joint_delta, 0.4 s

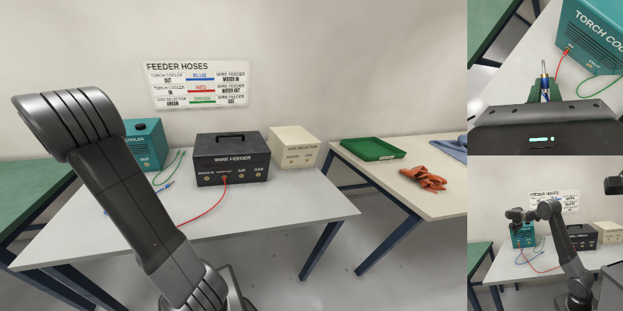R joints -32 33 59 -1 64 3, 645 283 239, 36 21 -91, 49 -87 -1, 15. Torso joints 399. Base. Camera -87 -33 600, 77 -32 -55, -39 -92 0

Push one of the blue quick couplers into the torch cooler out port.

R507552522366465831485 B500500500
